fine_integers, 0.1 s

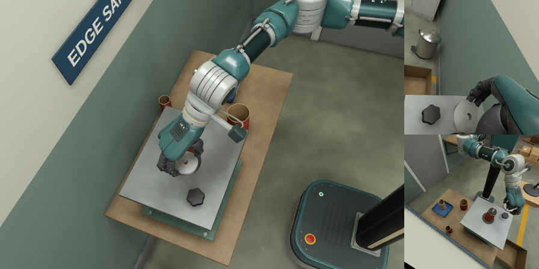R 553 266 1066, 0 0 -100, 54 84 0, 49, tips 15 12 125, 24 76 125, 6 77 125, -10 42 57, -22 41 51. Base. Camera 345 521 1758, 25 -43 -87, -92 -38 -8
55280,26559,106586,8913,30076,-12,4915,1513,1244,12460,2371,7602,12527,573,7716,12547,-985,4217,5661,-2190,4149,5134,0,0,0

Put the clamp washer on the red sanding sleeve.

58472,22425,106832,8871,30113,-23,3439,1608,2676,12333,2292,6924,12418,581,7045,12412,-988,4288,5584,-2130,4074,5203,-1,-1,-1
